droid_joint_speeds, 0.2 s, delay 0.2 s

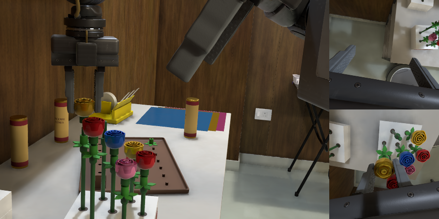R joints 114 -3 -121 66 -71 35 64, 606 -55 271, 0 0 -100, -100 -7 0, 35. L joints -30 128 49 122 -56 15 134, 509 312 409, 45 -22 -87, -45 -89 0, 110. Torso joints 783. Base. Camera 617 683 451, -20 -95 -24, -98 19 6

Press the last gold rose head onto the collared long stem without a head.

[-0.04, 0.02, 0.02, 0.05, 0.02, -0.07, 0.04, 0.99, 0.00, 0.00, 0.00, 0.00, 0.00, 0.00, 0.00, 0.00, 0.000, 0.000, 0.000, 0.00]
